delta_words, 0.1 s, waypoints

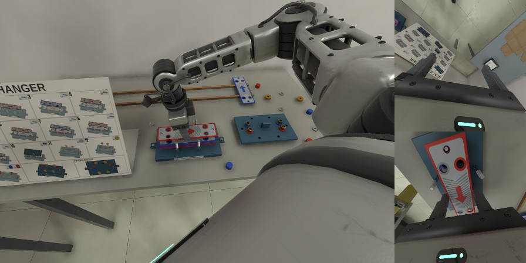R -37 427 340, 17 98 2, -10 0 100, 57. L -516 -25 8, 0 100 0, -81 0 -59, 110. Base. Head -36 52. Camera 1327, 0 79 61, 100 0 0

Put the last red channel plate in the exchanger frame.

R down 18 ccw 1 close 10 L left 1 B500500500 E502499
